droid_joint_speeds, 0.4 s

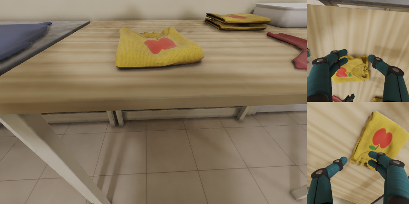R joints 113 44 -62 81 90 -101 -67, 571 -70 905, 1 1 -100, -63 78 0, 50, tips 0 -34 145, 12 33 146, -12 33 146. L joints 117 60 -72 90 -81 95 61, 558 150 914, 0 -1 -100, 100 7 0, 50, tips 0 34 146, 12 -33 147, -12 -33 147. Torso joints 365. Base. Head 0 40. Camera 178 0 896, 76 0 -64, 0 -100 0

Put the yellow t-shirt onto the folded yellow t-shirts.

[0.00, -0.03, 0.01, -0.11, -0.02, -0.01, -0.78, 0.60, 0.000, 0.000, 0.000, 0.000, 0.000, 0.000, 0.000, 0.000, 0.000, 0.01, -0.16, -0.02, -0.16, -0.04, -0.01, -0.01, 0.60, 0.000, 0.000, 0.000, 0.000, 0.000, 0.000, 0.000, 0.000, 0.000, 0.000, 0.000, 0.000, 0.000, 0.00, 0.00]
